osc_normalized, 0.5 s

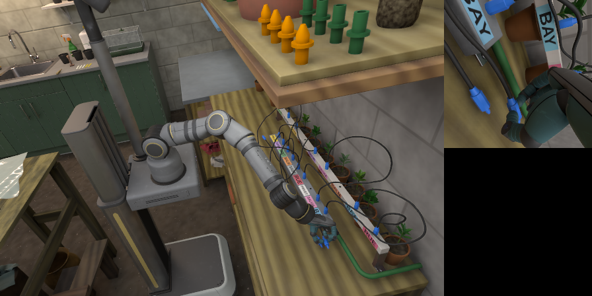R 540 -422 36, 3 -46 -89, 100 -7 7, 3, tips 15 27 91, 15 49 92, 6 36 57. Base. Camera 238 -866 814, 5 80 -60, 98 -16 -13

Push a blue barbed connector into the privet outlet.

[-0.116, 0.273, 0.203, 0.414, -0.297, -0.269, 1.00, 0.000, -0.009, 0.004, 0.000, 0.006, 0.003, 0.000, 0.000, -0.010, 0.000, 0.000, 0.000]
